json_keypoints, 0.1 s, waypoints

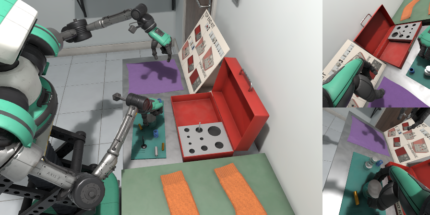R 460 80 42, 0 0 -100, 51 86 0, 51, tips 15 12 125, 24 79 126, 6 78 125, -10 40 66, -21 39 59. L 546 300 194, 0 0 -100, -86 51 0, 28, tips 15 -17 125, 15 -77 126, 6 -43 74, -10 -40 66, -21 -39 60. Base. Camera 448 -660 836, 6 71 -70, 99 -12 -3
{"right": {"points": [459.9, 80.4, 161.8, 442.3, 49.5, 41.7, 478.5, 111.0, 41.8], "thumb": [15.2, 12.1, 124.5], "index": [23.7, 79.4, 125.6], "middle": [6.1, 77.7, 125.4], "ring": [-10.1, 40.1, 66.3], "little": [-21.5, 38.8, 59.3]}, "left": {"points": [545.3, 300.1, 314.3, 525.2, 312.7, 194.2, 566.5, 288.1, 194.4], "thumb": [14.9, -16.8, 124.7], "index": [15.4, -76.5, 125.8], "middle": [6.3, -43.4, 74.1], "ring": [-9.6, -40.1, 65.7], "little": [-21.3, -38.8, 59.7]}, "base": [0.0, 0.0, 0.000]}

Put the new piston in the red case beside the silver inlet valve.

{"right": {"points": [460.3, 79.5, 162.2, 444.9, 52.7, 42.0, 477.3, 107.6, 42.5], "thumb": [15.2, 16.7, 124.5], "index": [23.7, 73.7, 125.6], "middle": [7.1, 77.2, 125.4], "ring": [-10.1, 40.1, 65.8], "little": [-21.0, 38.9, 59.1]}, "left": {"points": [545.9, 299.3, 314.6, 525.5, 312.4, 194.7, 566.3, 287.9, 194.5], "thumb": [15.0, -16.9, 124.7], "middle": [6.3, -42.8, 73.3], "ring": [-9.7, -40.7, 64.9], "little": [-20.8, -39.0, 59.2]}, "base": [0.1, -0.3, 0.000]}
